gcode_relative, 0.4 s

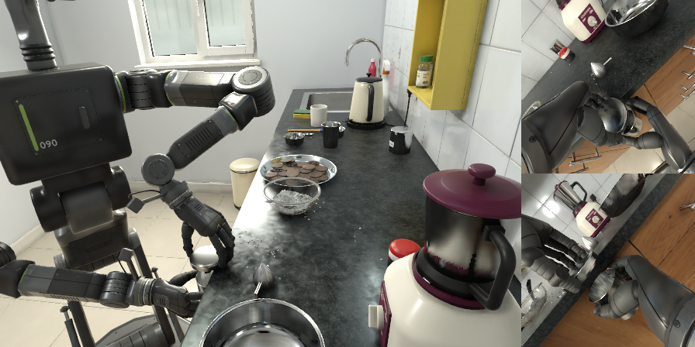R 397 187 854, 3 100 -9, 100 -3 0, 68, tips 16 6 125, 21 88 125, 4 89 125, -12 89 121, -28 89 109. L 396 181 926, 0 -1 -100, -85 -53 0, 72, tips 15 -2 124, 22 -89 125, 4 -89 125, -13 -82 121, -28 -84 109. Camera 980 -40 1410, -76 50 -42, 57 82 -6

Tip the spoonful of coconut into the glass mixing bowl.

T1 G91 G1 X0.0 Y-0.4 Z0.1 A0.0 B0.0 C0.0 S53.0
T2 G91 G1 X-3.5 Y-2.0 Z6.2 A0.0 B0.0 C0.0 S57.0
